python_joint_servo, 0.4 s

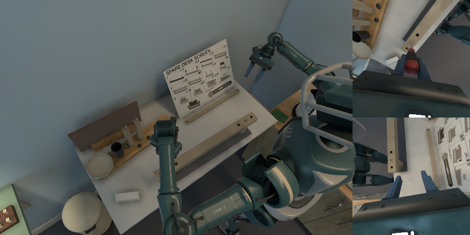R joints 53 40 -36 86 -84 102 126, 480 -187 246, -17 59 -79, 98 9 -15, 52. L joints 136 85 -125 115 -82 99 144, 356 408 299, 0 1 -100, -91 -41 -1, 28. Torso joints 482. Base. Camera 22 588 1220, 42 -29 -86, -56 -83 0
right.servo_j([0.924, 0.694, -0.624, 1.502, -1.461, 1.781, 2.195])
right.gripper.move(0.052)
left.servo_j([2.374, 1.480, -2.179, 2.016, -1.439, 1.722, 2.520])
left.gripper.move(0.028)
torso.move(0.482)
base.move(0.000, 0.000, 0.000)

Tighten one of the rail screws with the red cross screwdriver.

right.servo_j([0.926, 0.692, -0.626, 1.499, -1.463, 1.781, 2.195])
left.servo_j([2.359, 1.482, -2.185, 2.019, -1.449, 1.704, 2.519])
left.gripper.move(0.000)
